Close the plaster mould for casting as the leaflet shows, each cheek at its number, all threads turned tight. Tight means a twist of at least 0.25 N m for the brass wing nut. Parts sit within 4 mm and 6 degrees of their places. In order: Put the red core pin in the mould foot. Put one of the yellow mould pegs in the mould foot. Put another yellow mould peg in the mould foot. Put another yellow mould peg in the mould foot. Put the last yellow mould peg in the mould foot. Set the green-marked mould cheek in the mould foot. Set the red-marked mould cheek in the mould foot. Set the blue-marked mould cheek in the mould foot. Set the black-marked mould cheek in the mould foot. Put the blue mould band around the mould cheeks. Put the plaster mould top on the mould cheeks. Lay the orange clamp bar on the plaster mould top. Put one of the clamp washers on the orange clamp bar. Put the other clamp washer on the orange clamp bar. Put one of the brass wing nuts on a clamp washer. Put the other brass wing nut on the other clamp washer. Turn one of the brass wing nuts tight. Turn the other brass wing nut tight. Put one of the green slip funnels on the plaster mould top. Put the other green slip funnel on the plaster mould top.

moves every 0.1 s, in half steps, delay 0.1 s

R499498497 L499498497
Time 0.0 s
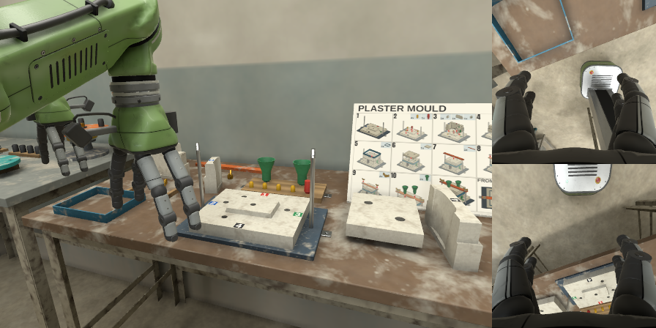C517 R466546350500600500427500569126t518426647i518574647m482574647r482426647e439502280 L394546419500600500573500431126t518574647i518426647m482426647r482574647e367502349

R499494497 L499494497
R499480497e500482500 L499480497e500482500
R499464497e500466500 L499464497e500466500
R499456497e500458500 L499454497e500456500
R499462497e500460500 L499460497e500460500
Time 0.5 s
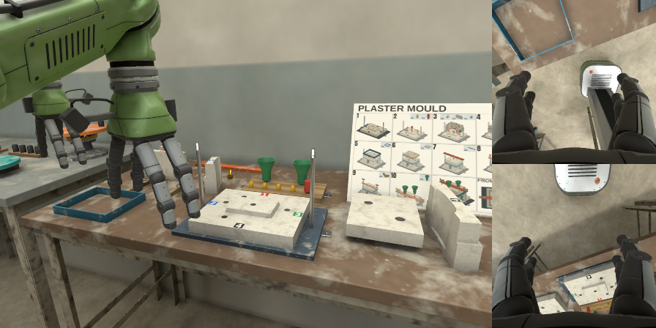C517 R466539350500600500427500569126t518426647i518574647m482574647r482426647e439496280 L394539419500600500573500431126t518574647i518426647m482426647r482574647e367496349

R498472499e500470500 L498472499e500472500
hold
hold
hold
hold
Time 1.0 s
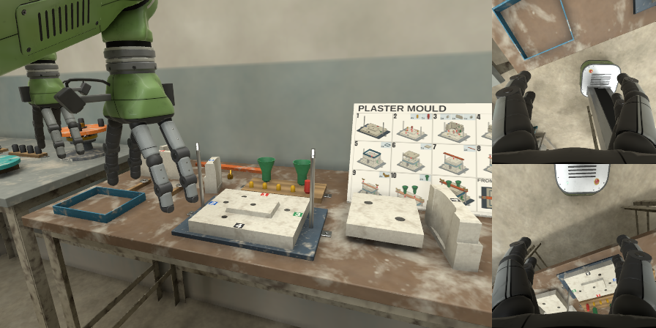C517 R466536350500600500427500569126t518426647i518574647m482574647r482426647e439492280 L394536419500600500573500431126t518574647i518426647m482426647r482574647e367492349

hold
R502506505501494498500t500504500i500496500m500496500r500504500
R502512514503488499500t500510500i500490500m500490500r500510500
R503518521503486499500t500512500i500489500m500489500r500511500
R504520524504484497500t500510500i500489500m500489500r500511500 Lt500497500i500503500m500503500r500497500
R504524529504478496500t500507500i500489500m500489500r500511500 Lt500492500i500509500m500509500r500491500
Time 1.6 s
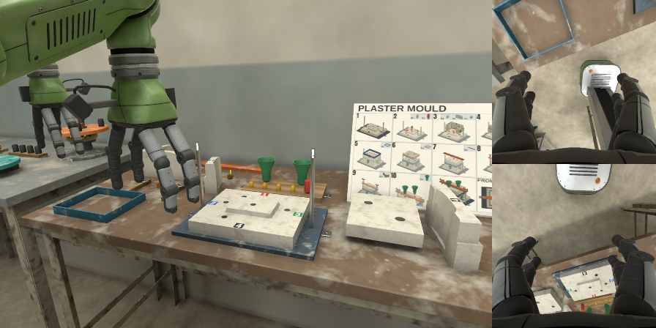C517 R467539354501600501422500563109t518438647i518563647m482563647r482437647e440494283 L394536419500600500573500431126t518574647i518426647m482426647r482574647e367492349

R504528536506474496500t500505500i500489500m500489500r500511500 Lt500488500i500512500m500512500r500488500
R506534541506470496500t500505500i500489500m500489500r500511500 Lt500490500i500511500m500511500r500489500
R507538544506468496500t500506500i500489500m500489500r500511500 Lt500492500i500511500m500511500r500489500
R508538547508466497500t500507500i500489500m500489500r500511500 Lt500494500i500511500m500511500r500489500
R507540548508466497500t500508500i500489500m500489500r500511500 Lt500495500i500511500m500511500r500489500
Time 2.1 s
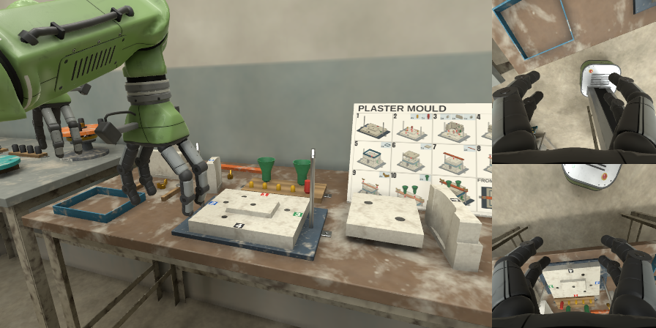C517 R469548364503600506409500541083t518447647i518546647m482546647r482454647e442498290 L394536419500600500573500431100t518559647i518443647m482443647r482557647e367492349

R506542550508466497500t500509500i500489500m500489500r500511500 Lt500494500i500511500m500511500r500489500
R506540550508466497500t500509500i500488500m500488500r500512500 Lt500493500i500511500m500511500r500489500
R508538547510466498500t500509500i500488500m500488500r500512500 Lt500492500i500511500m500511500r500489500
R509536545509468500500t500510500i500493500m500493500r500507500 Lt500491500i500512500m500512500r500488500
R507534539507472499500t500512499i500494499m500494499r500506499 Lt500491500i500512500m500512500r500488500
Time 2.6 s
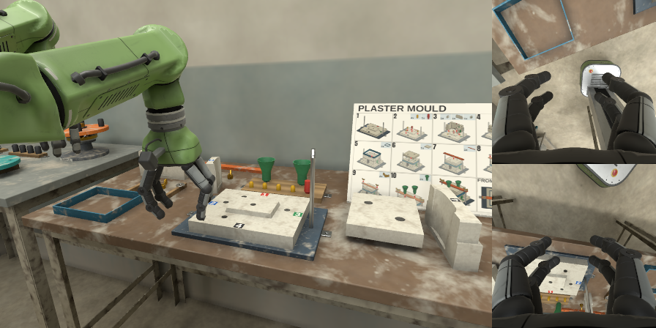C517 R471559378501599512401500511052t518461647i518529647m482529647r482471647e445500298 L394536419500600500573500431072t518548647i518460647m482460647r482540647e367492349

R507528535507474499500t500512499i500496499m500496499r500504499 Lt500491500i500512500m500512500r500488500
R504524527507478499500t500504499i500492498m500492498r500508498 Lt500491500i500512500m500512500r500488500
R504518522504484500500t500513496i500476492m500476492r500524492 Lt500488500i500507500m500507500r500493500
R503514517504488500500t500503501i500500501m500500501r500500501 Lt500488500i500506500m500506500r500494500
R503510513504490500500t500511498i500490497m500490497r500510497 Lt500487500i500504500m500504500r500496500
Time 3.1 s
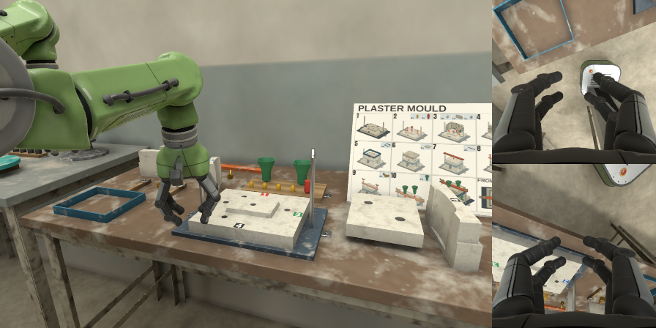C517 R472566387499599516400500491018t518478644i518513643m482513643r482487643e447501304 L394536419500600500573500431040t518532647i518476647m482476647r482524647e367492349

R502508505502494501500t500497502i500512504m500512504r500488504 Lt500496499i500508498m500508498r500492498
Rr500491502 Lt500485495i500524491m500524491r500476491
Lt500497499i500504499m500504499r500496499
Lt500487496i500513495m500513495r500487495
Lt500504502i500487504m500487504r500513504
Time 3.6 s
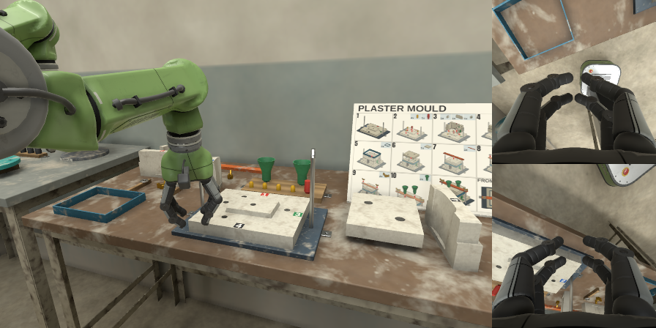C517 R472567388497598518401500487031t518476647i518523647m482523647r482477646e448501305 L394536419500600500573500431011t518517645i518490643m482490643r482510643e367492349

hold
R497498496 L500498496i500488504m500488504r500512504
R498498495
L500498496
hold
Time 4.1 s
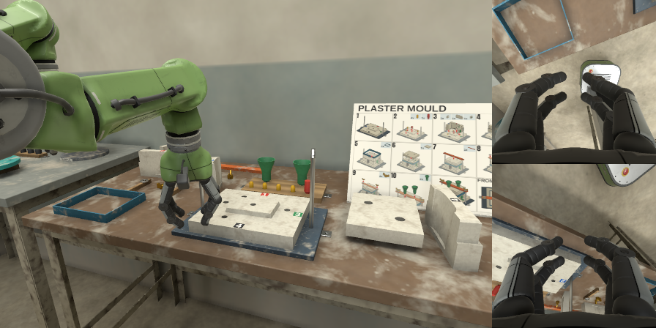C517 R472567388498598518401500487031t518476647i518524647m482524647r482476646e447501304 L394536419500600500573500431024t518520646i518480647m482480647r482520647e367492349

hold
hold
hold
L499498497
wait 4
B501500500
B505501499
B511503497
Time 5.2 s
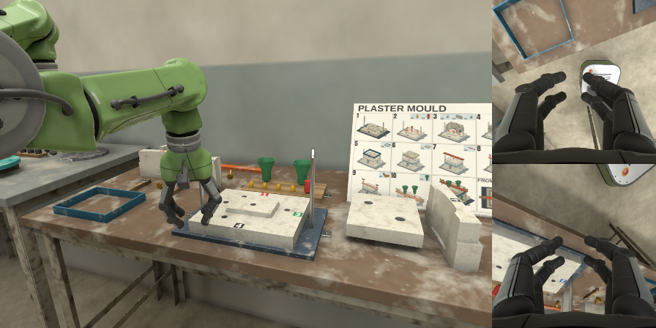C517 R473567388498598518401500487031t518476647i518524647m482524647r482476646e448501305 L394536419500600500573500431025t518520646i518480647m482480647r482520647e368492349

B519505495
B527506494
B534508493
B540509491
B545510489
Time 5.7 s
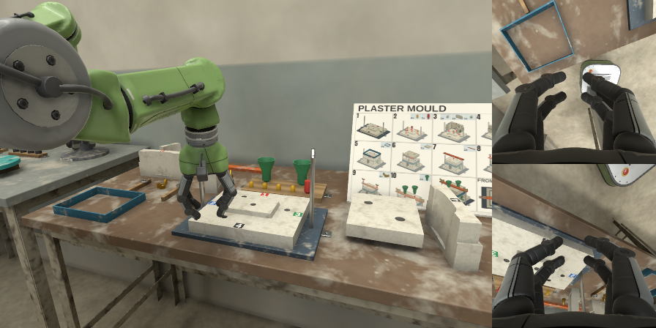C517 R482567399498598518401500490031t518476647i518524647m482524647r482476646e456501317 L405536432500600500571500430025t518520646i518480647m482480647r482520647e377492363

B549511489
R501498498 B553512488
B556513487
B559513486
B560514487
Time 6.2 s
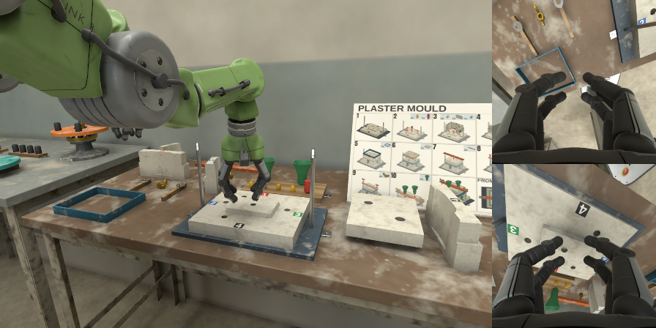C517 R502567420499598518400500494031t518476647i518524647m482524647r482476646e472501338 L427536456500600500568500426025t518520646i518480647m482480647r482520647e395492388

B559513487
B558513487
B556513487
B554513487
B550511488
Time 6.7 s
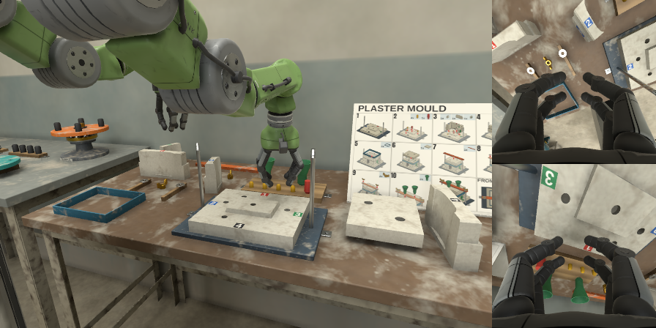C517 R525567441500598518400500499031t518476647i518524647m482524647r482476646e490501361 L451536481500600500564500423025t518520646i518480647m482480647r482520647e416492414

B545510490
B540509491
B534508492
B527506494
B520505495
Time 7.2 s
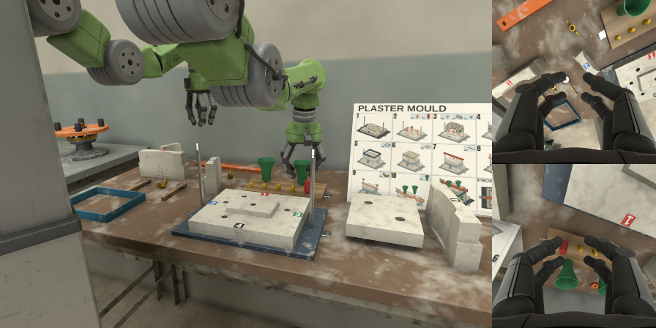C517 R540567454500598518400500502031t518476647i518524647m482524647r482476646e503501375 L467536496500600500562500421025t518520646i518480647m482480647r482520647e430492431

B512503497
hold
hold
hold
hold
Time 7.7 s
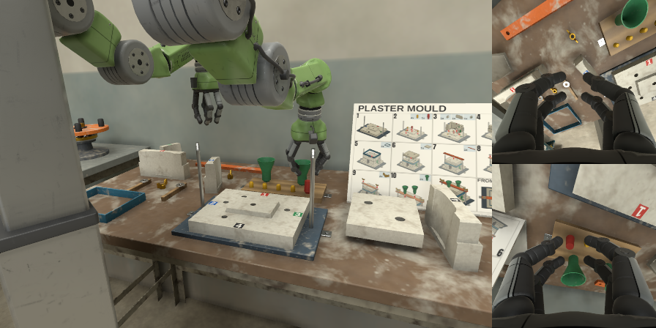C517 R542567455500598518400500503031t518476647i518524647m482524647r482476646e504501377 L469536498500600500561500421025t518520646i518480647m482480647r482520647e432492433

hold
hold
hold
hold
hold
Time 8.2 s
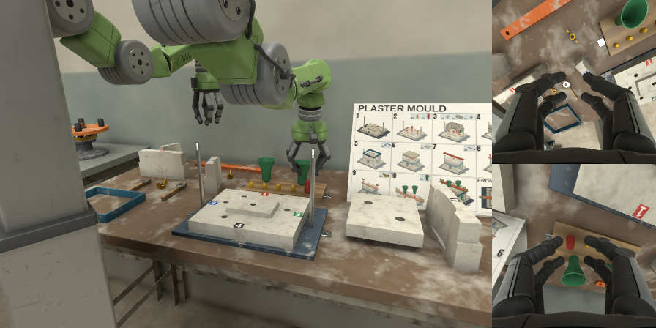C517 R543567456500598518400500503031t518476647i518524647m482524647r482476646e505501377 L470536499500600500561500421025t518520646i518480647m482480647r482520647e432492433

hold
R501506507502496501500
R504514520503490499500
R507520530503484499500
R508520538504480500500
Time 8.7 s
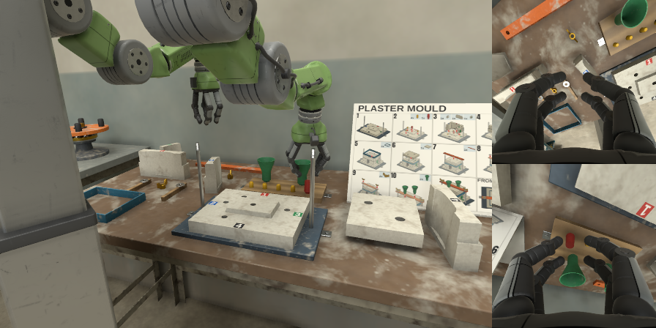C517 R543570460499598519400500496031t518476647i518524647m482524647r482476646e507501380 L470536498500600500561500421025t518520646i518480647m482480647r482520647e432492433

R506516532504482500500
R503510521503486499500
R500504509
R499500502
hold
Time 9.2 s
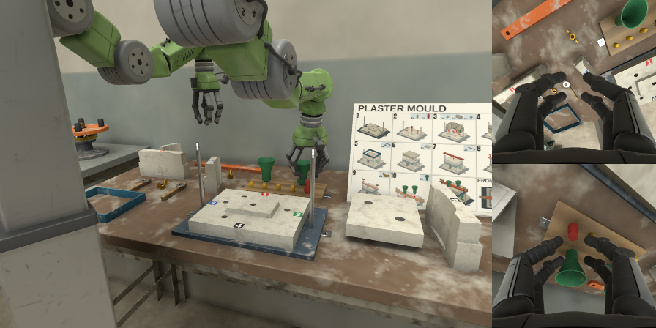C517 R544572465497598520401500486031t518476647i518524647m482524647r482476646e509500385 L470536498500600500561500421025t518520646i518480647m482480647r482520647e432492433

hold
R501514498502500501500
R503528499t500503500i500496500m500496500r500502500
R501534498t500508500i500491500m500491500r500508500
R500528500t500512500i500488500m500488500r500512500
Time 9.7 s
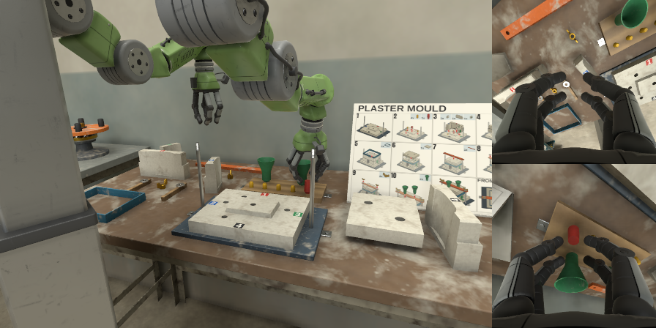C517 R544577466497598521401500486025t518480647i518520647m482520647r482478646e510500386 L470536498500600500561500421025t518520646i518480647m482480647r482520647e432492433

R499518497t500505500i500494500m500494500
Rt500501500i500499500m500495500r500505500
Rt500503499i500494498m500496499r500502499
Rt500508497i500489496m500491496r500506497
Ri500489496
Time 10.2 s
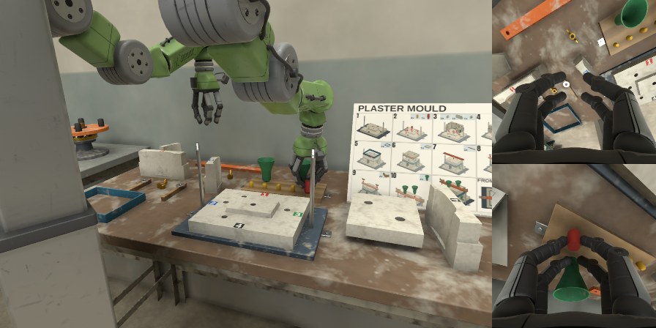C517 R544580466497598521401500486015t518485647i518516647m482510646r482489645e510501386 L470536498500600500561500421025t518520646i518480647m482480647r482520647e432492433

Ri500489496
R499496497
R499486497
R499472497
R498462495
